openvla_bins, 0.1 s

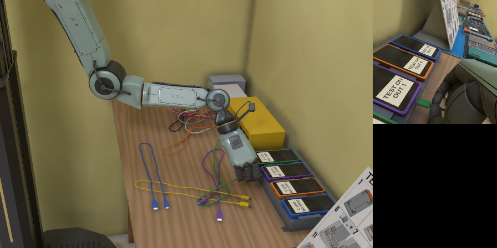R 205 167 1340, 27 79 55, 21 51 -83, 0, tips 22 47 129, 25 64 131, 8 53 85, -13 49 75. Base. Camera 830, 5 -87 -49

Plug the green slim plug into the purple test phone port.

127 128 128 128 128 128 0 128 129 127 128 127 127 128 128 127 128 128 127 128 128 128
